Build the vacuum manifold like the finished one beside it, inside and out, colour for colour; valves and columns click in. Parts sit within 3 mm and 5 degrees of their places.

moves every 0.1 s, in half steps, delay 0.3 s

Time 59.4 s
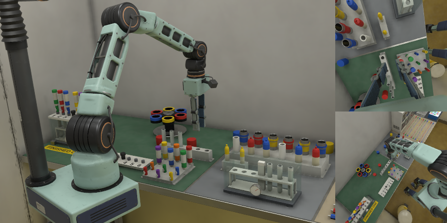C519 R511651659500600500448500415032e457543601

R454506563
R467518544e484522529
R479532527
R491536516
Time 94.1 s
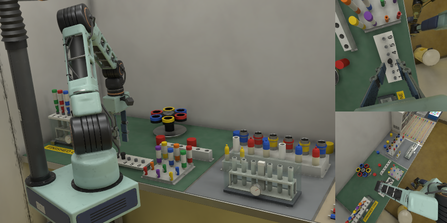C519 R435668671500600499448499414038e422542604

R502508501
R501502498
hold
R500500500
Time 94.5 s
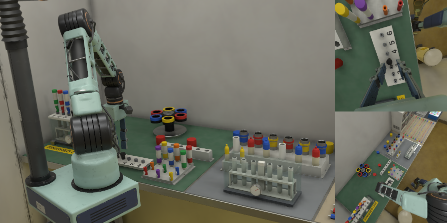C519 R434675672500600500448500414038e421546609

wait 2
R504504501
R505510504
R505518504
R505524504
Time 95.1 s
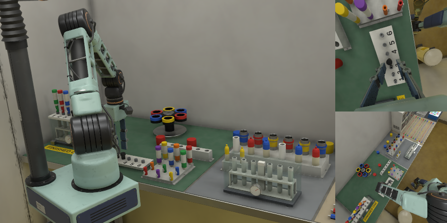C519 R434676672500600500448500414038e421546609

R503526503
R500522500
R500514500
hold
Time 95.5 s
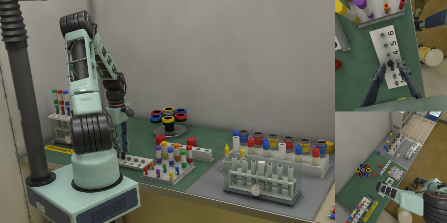C519 R435679673500600500448500414038e421548611

hold
R500500500500500500472
hold
hold
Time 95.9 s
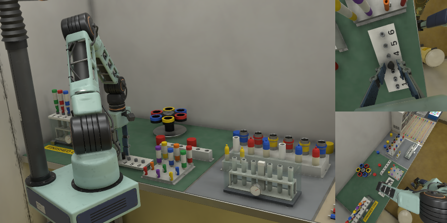C519 R435683673500600500448500414038e422550613

hold
hold
hold
hold
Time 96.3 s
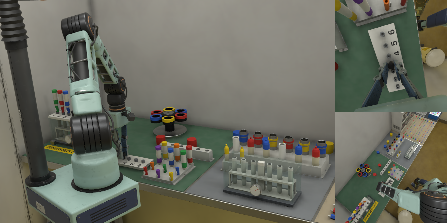C519 R435683673500600500448500414021e422550613

hold
R500490500
R500476500
R500454500
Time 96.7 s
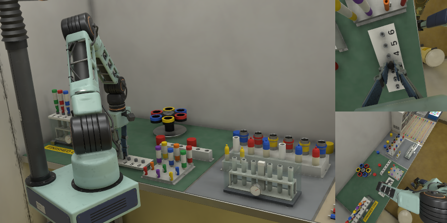C519 R435683673500600500448500414020e422550613

R498434499
R498414499
R500400500
R503394499
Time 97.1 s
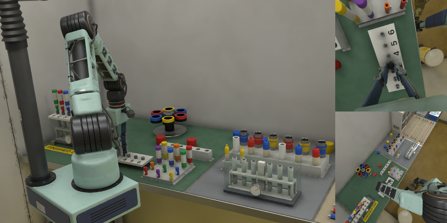C519 R436678673500600500448500414020e422547610

R508398494
R521408488
R533426477
R551448466
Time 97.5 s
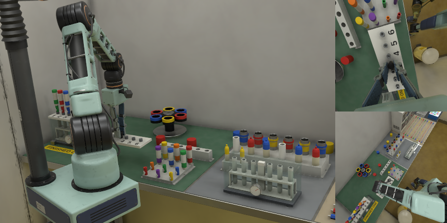C519 R435657672500600500448500414020e422539600

R567466456
R578484447
R586496444500502500500
R588500442
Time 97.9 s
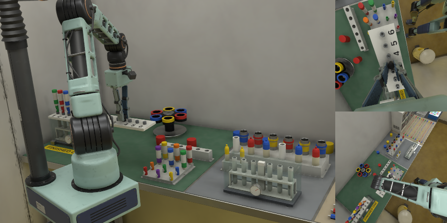C519 R443640668500600500448500414020e426532590

R589502440
R589502440
R589502440
R589502440
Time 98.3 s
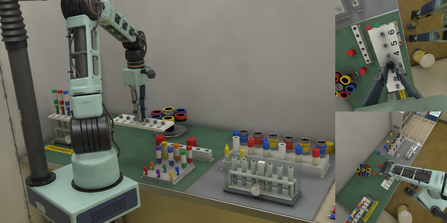C519 R461638656499600500448500415020e433529582

R588500442
R586500442e517502499
R587502440
R586502442
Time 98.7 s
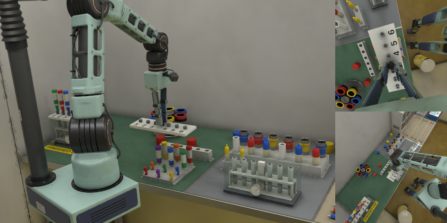C519 R481639643500600500448500415020e438527578

R591500441
R589502440500502500500
R588502442
R588500442
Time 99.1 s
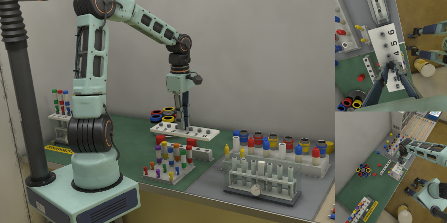C519 R501639630500600500448500415020e443528579

R588500442
R588502442
R588502442
R588500442
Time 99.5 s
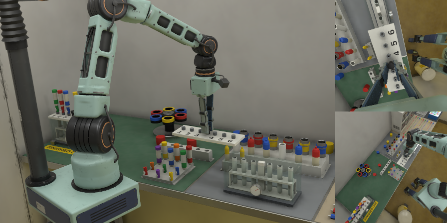C519 R521640617499600500447500415020e451531581

R586500442
R581502446
R575504451499502497500
R556512463
